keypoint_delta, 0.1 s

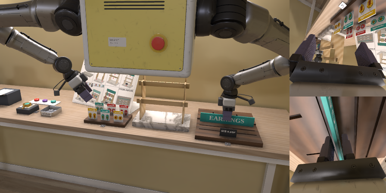R 401 470 1071, 0 100 0, -25 0 -97, 22. L -263 353 1057, 56 82 14, -23 0 97, 94. Base. Camera 508, 0 32 95, 100 0 0

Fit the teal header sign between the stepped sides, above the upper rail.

R500500500495500478506500521
